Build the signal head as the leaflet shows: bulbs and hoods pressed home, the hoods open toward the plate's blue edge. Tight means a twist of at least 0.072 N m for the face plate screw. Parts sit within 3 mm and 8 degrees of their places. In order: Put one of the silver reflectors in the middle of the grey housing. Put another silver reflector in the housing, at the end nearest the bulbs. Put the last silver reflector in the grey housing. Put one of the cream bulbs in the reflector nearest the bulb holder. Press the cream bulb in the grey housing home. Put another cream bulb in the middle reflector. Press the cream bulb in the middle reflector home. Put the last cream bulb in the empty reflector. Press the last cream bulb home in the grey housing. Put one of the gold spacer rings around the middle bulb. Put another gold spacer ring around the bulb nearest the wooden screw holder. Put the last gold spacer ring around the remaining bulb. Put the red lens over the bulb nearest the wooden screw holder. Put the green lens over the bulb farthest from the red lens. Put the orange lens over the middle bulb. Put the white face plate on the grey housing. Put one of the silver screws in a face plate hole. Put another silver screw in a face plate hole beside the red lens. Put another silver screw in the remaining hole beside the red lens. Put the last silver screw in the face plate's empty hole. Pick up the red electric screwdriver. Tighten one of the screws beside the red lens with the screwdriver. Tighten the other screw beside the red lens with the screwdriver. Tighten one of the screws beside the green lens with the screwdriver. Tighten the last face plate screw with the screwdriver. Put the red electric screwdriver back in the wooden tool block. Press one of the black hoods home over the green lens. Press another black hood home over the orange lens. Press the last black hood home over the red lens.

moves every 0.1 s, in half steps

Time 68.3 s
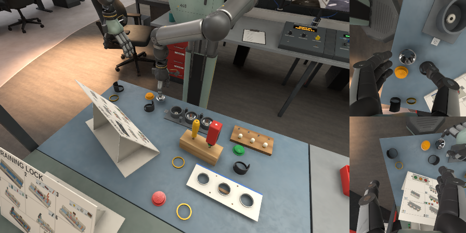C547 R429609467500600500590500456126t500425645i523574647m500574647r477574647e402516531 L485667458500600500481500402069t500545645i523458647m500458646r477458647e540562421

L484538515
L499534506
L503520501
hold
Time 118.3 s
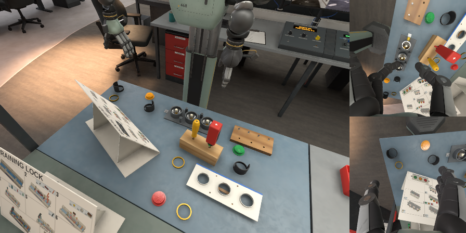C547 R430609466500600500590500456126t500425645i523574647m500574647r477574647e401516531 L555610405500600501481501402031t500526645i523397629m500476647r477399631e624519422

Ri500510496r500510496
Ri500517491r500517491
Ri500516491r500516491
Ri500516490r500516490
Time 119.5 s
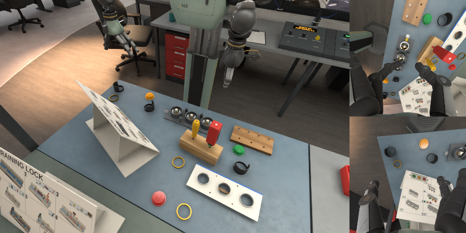C547 R431609462500600499590499456126t500424645i523602629m500574647r477602629e404516524 L557609400500600500481500402031t500526645i523397629m500476647r477399631e626519416

B534535500
B533533500
L502496506 B526525500
B514514500
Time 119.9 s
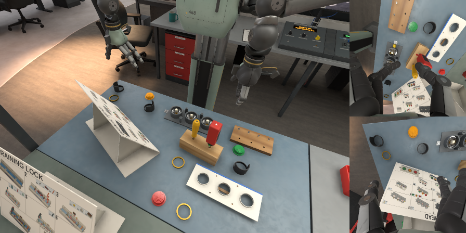C547 R440609439500600501590501456126t500424645i523602629m500574647r477602629e410516506 L565611377499600502481502402031t500526645i523397629m500476647r477399631e633519397

hold
hold
hold
hold
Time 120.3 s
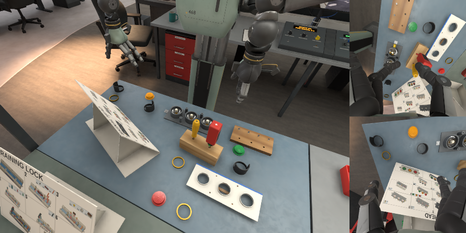C547 R439609442500600499590500456126t500424645i523602629m500574647r477602629e410516506 L564609380500600501481501402031t500526645i523397629m500476647r477399631e633519396

hold
hold
hold
hold
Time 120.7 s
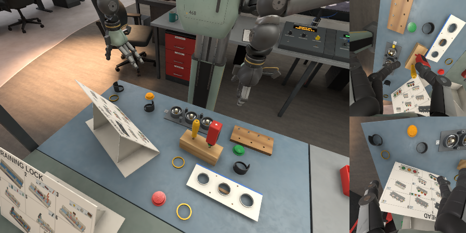C547 R439609439500600501590500456126t500424645i523602629m500574647r477602629e411516504 L565610378500600502481502402031t500526645i523397629m500476647r477399631e633519396

hold
hold
R493516507t500503500m500497500
R484534512t500507500m500493500
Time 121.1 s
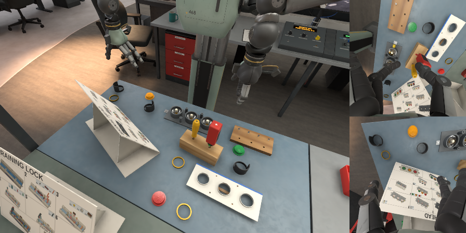C547 R438610441500600500590500456126t500425645i523602629m500573647r477602629e410517505 L564609379500600501481501402031t500526645i523397629m500476647r477399631e633519396

R475552521t500510500m500490500
R468566528t500511500m500490500
R459580536t500510500m500490500
R454588536t500508500m500490500
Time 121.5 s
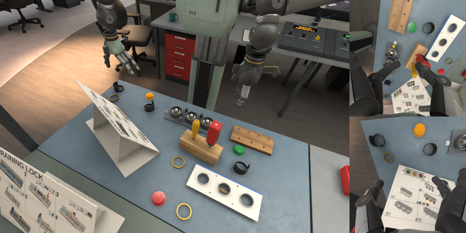C547 R433622445500600500590500456109t500436645i523602629m500562647r477602629e406526509 L564610378500600501481501402031t500526645i523397629m500476647r477399631e633519396

R453596537t500506499m500489499e478572533
R454594536t500506499m500489499e480586536
R454594539498500501500t500506500m500489500e487584539
R454596539t500507500m500489500e492568536
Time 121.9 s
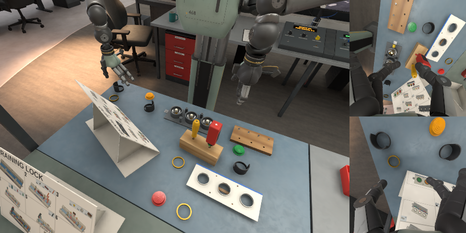C547 R421647454500600501590500456086t500444645i523602629m500548646r477602629e402543518 L564610378500600501481501402031t500526645i523397629m500476647r477399631e633519396

R456594535t500508500m500494501e496556527
R459594533t500509500m500495500e499548517 Le496502498
R469586527t500509500
R480572517t500502500m500499500
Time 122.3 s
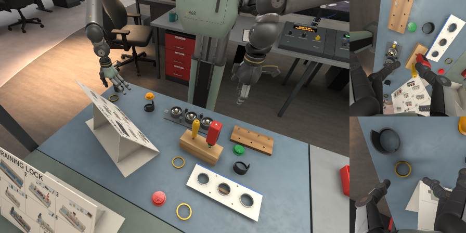C547 R412667462500600500590500456071t500452645i523602629m500541647r477602629e402553522 L564609379500600501481501402031t500526645i523397629m500476647r477399631e633520396

R489556509t500507500i500498502m500483498r500498502
R498538504t500498500i500501500m500499500r500501500e501522494
R501518502t500501499m500502500e502520499
Rt500503500e501508497
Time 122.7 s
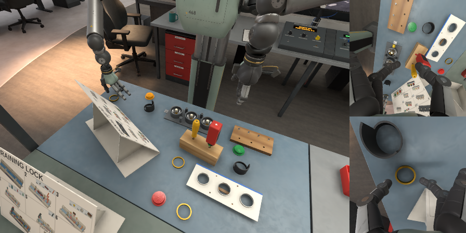C547 R410676463500600500590500456061t500455645i523603629m500534646r477603629e402558520 L564610378500600501481501402031t500526645i523397629m500476647r477399631e633519396

hold
hold
Rt500502500
hold
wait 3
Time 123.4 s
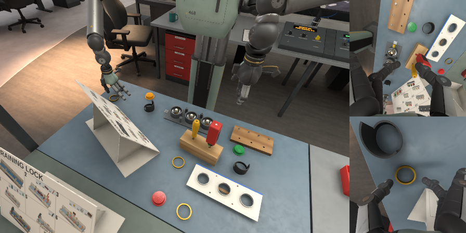C547 R410677463500600500590500456064t500458645i523601630m500539647r477601630e402558520 L564610378500600501481501402031t500526645i523397629m500476647r477399631e633520396

R495512503
R489526502499500498500
R492532503
R498530501
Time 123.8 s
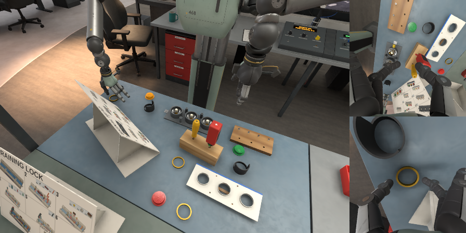C547 R408682463500600500590500456064t500458645i523601630m500539647r477601630e403560519 L564610379500600501481501402031t500526645i523397629m500476647r477399631e633520396

R501518502
hold
hold
Rt500501500m500498500
Rt500505500m500495500
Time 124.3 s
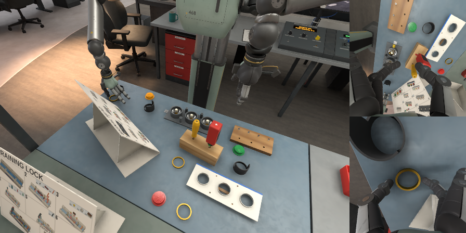C547 R408684463500600500590500456064t500458645i523601630m500539647r477601630e403561518 L564610379500600501481501402031t500526645i523397629m500476647r477399631e633520396

hold
Rt500505500m500495500
Rt500505500m500495500
Rt500505500m500495500
Rt500508499i500501499m500488498r500501499
Rt500523494i500498501m500466489r500498501
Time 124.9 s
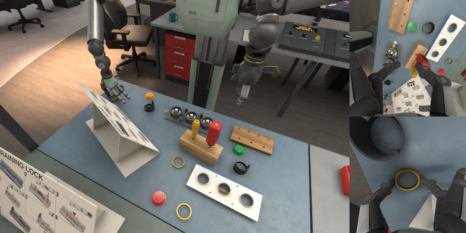C547 R408684463500600500590500456054t500463645i523601630m500534647r477601630e403561518 L564610379500600501481501402031t500526645i523397629m500476647r477399631e633520396

Rt500537486i500495504m500449474r500495504
Rt500540484i500493505m500446470r500493505
Rt500531488i500495504m500458477r500495504
Ri500497502m500457476r500497502
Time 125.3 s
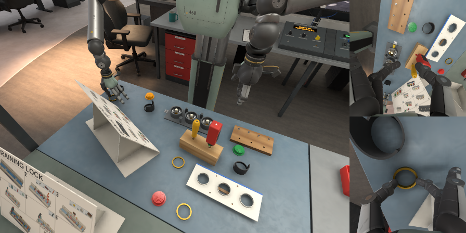C547 R408683463500600500590500456038t500469644i523591639m500525645r477591639e403561518 L565610379500600501481501402031t500526645i523397629m500476647r477399631e633520396

Rt500532487i500499501m500456475r500499501
Rt500533486m500455474
Ri500498501m500454473r500498501
R502504503
R502488503
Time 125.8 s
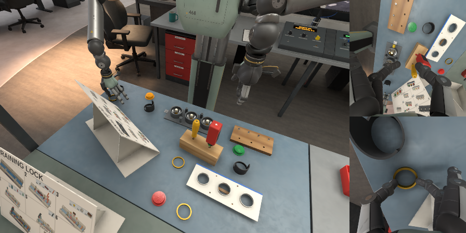C547 R409683463500600500590500456038t500469644i523588640m500525645r477588640e403561518 L564610378500600501481501402031t500526645i523397629m500476647r477399631e633520396

R507470503502500499500i500497502r500497502
R523460495i500495503r500495503
R548458486502500499500
R575464476i500498501r500498501e501490464
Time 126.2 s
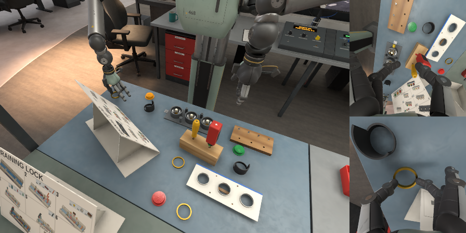C547 R414676461501600501590500456038t500469644i523584643m500525645r477584643e402559519 L564609379500600501481501402031t500526645i523397629m500476647r477399631e633520396

R593470467504500500500
R605474464i500499500r500499500
R611478463503500498500
R614482463503500498500i500498501r500498501e517506411
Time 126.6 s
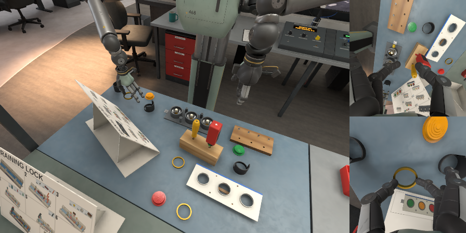C547 R438670452502600503590500456038t500469644i523583643m500525645r477583643e404559505 L564610378500600501481501402031t500526645i523397629m500476647r477399631e633519396

R614484463503500498500i500497501r500497501e527504397
R612482464503500498500
R611482463503500498500
R611484463503500498500i500497501r500497501
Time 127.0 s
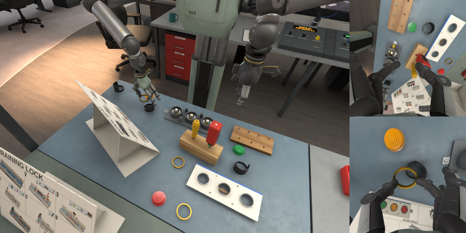C547 R463667443502600506590500456038t500469644i523580644m500525645r477580644e411560483 L565610378500600501481501402031t500526645i523397629m500476647r477399631e633519396

R612484464503500498500
R612484464503500498500e567506403
R610484464503500498500e571502410
R611484463502500496500e578498415
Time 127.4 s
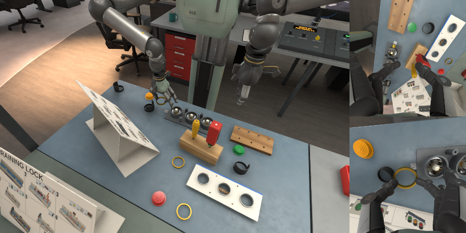C547 R488663434504600508590500456038t500469644i523578645m500525645r477578645e425562462 L565610378500600501481501402031t500526645i523397629m500476647r477399631e633519396

R610484464e588482415
R610486464502500499500e594488424
R611490465e594500436
R606496466
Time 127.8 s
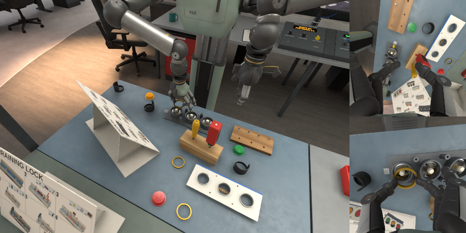C547 R512661425504599509590500456038t500469644i523578645m500525645r477578645e445560445 L565610378500600501481501402031t500526645i523397629m500476647r477399631e633519396

R598504468
R579516476
R554530485
R526534493
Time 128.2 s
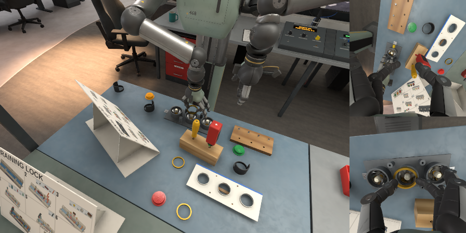C547 R528666419504599510590500456038t500469644i523578645m500525645r477578645e462565438 L565610378500600501481501402031t500526645i523397629m500476647r477399631e633520396

R506532498
R498520501
hold
hold
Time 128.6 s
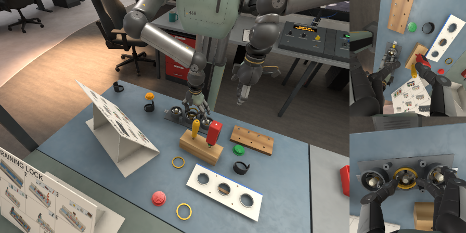C547 R528670419504599509590500456038t500469644i523578645m500525645r477578645e464568438 L565610378500600501481501402031t500526645i523397629m500476647r477399631e633520396

hold
hold
hold
R495498503
hold
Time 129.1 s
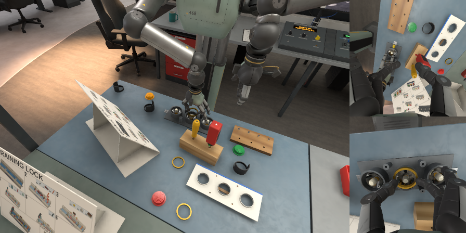C547 R528670419505599509590500456038t500469644i523578645m500525645r477578645e463568438 L565610378500600501481501402031t500526645i523397629m500476647r477399631e633520396

hold
hold
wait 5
R495506496498500501500
R494512490495500503500
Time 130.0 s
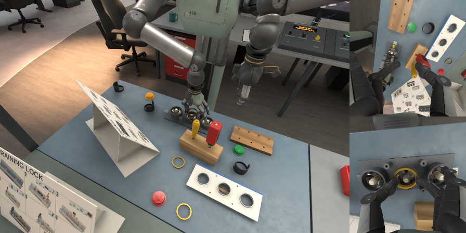C547 R527670418504600509590500456038t500469644i523578645m500525645r477578645e463568438 L565610378500600501481501402031t500526645i523397629m500476647r477399631e633520396

R496512493
R500508500
R499504498
R496502498
